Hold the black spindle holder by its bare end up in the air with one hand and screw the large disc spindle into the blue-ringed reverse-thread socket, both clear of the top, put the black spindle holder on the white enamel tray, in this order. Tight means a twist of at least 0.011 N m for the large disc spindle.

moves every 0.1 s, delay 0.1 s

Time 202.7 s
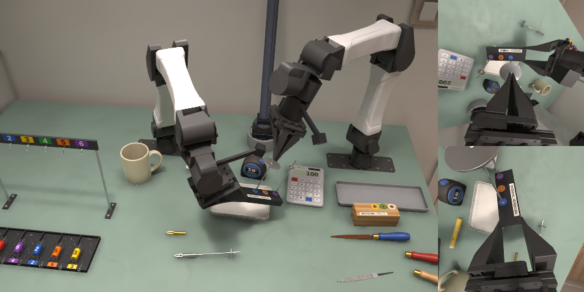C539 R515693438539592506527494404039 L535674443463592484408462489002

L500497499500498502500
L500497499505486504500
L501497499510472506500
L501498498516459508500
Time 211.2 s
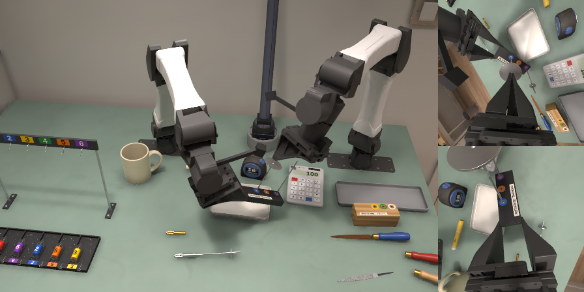C539 R516693438541591506525495403039 L534675444462592487550532580002

L502497497507477505500
L502497497502490502500
L501496498499497501500
hold
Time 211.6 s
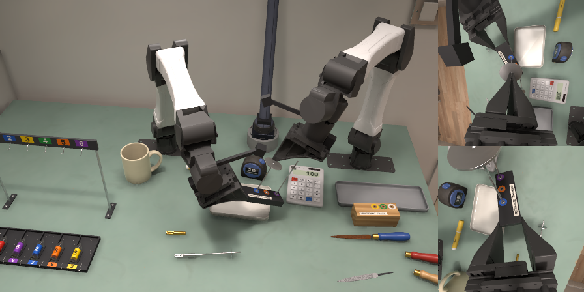C539 R516693438541591506525495403039 L534675444462592487533526591002

L502496498498498501528
hold
hold
hold
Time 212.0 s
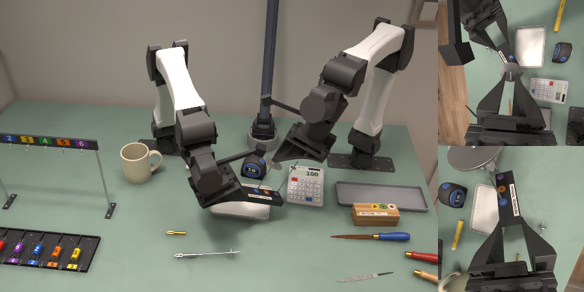C539 R516693438541591506525495403039 L534675444462592487532526591030

L501497498497501500500
L501497498493512499500
L502497498487526497500
L500496497482539495500
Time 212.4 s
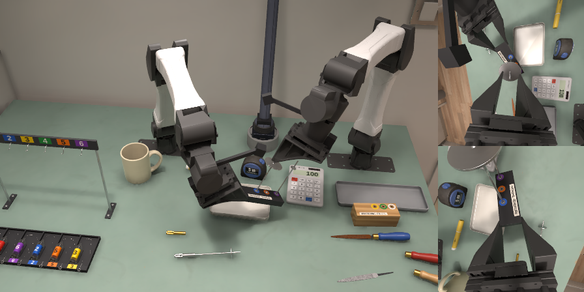C539 R516693438541591506525495403039 L535674445461591486547532582030

L500497497479548493500
L502499498478551491500
L503500500478552491500
L503501500478553490500
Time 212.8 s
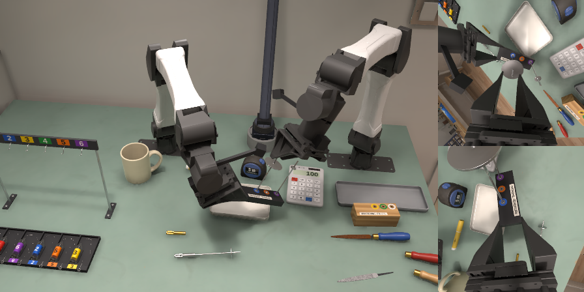C539 R516693438541591506525495403039 L536673444460590485590542512030

L502501501478554490500
L502501500478553490500
L502500500477554491500
L501500499477554491500
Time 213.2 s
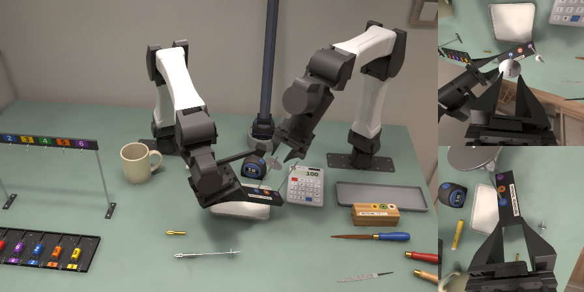C539 R516693438541591506525495403039 L536673444460590485580527446030

L501501499477553490500
L500501498477553490500
L500501499477552490500
L501501499477553490500
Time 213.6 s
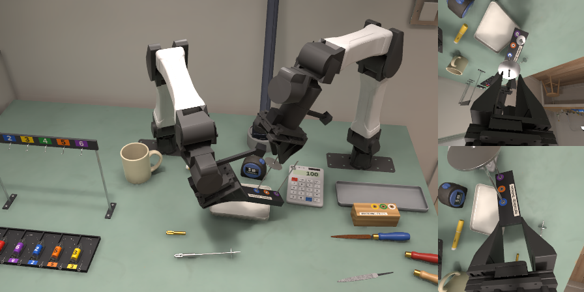C539 R516693438541591506525495403039 L536673443460591486514491401030

L502501500477554490500
L502499500477553492500
L500497499475553493500
L499496499475553494500
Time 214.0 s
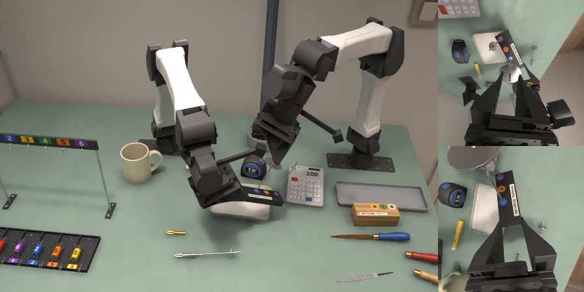C539 R516693438541591506525495403039 L536674443462591487444466425030

L499497499476552494500
L499498499479546494500
L499498500483537495500
L498498500489523497500
